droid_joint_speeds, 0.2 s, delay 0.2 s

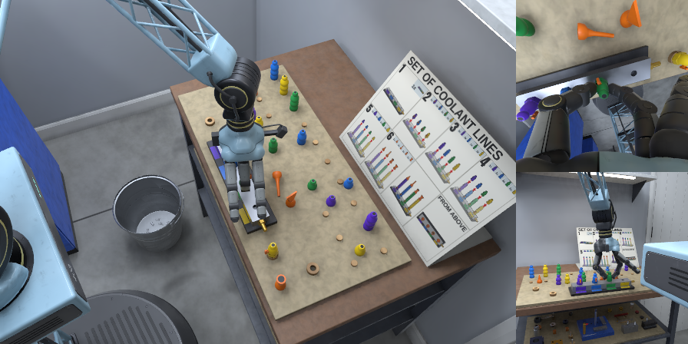R joints -53 55 -55 122 60 43 75, 580 51 81, -5 -12 -99, -45 -88 13, 16, tips 0 -20 174, 30 124 157, 0 19 178, -30 126 156. Torso joints 581. Base. Camera 297 -450 957, 30 47 -83, 84 -54 0

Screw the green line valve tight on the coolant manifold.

[-0.03, -0.14, 0.00, 0.05, -0.14, -0.10, -0.58, 0.88, 0.000, -0.006, 0.002, 0.000, -0.013, 0.007, 0.000, 0.005, 0.003, 0.000, 0.000, 0.000, 0.007, 0.000, 0.000, 0.00]
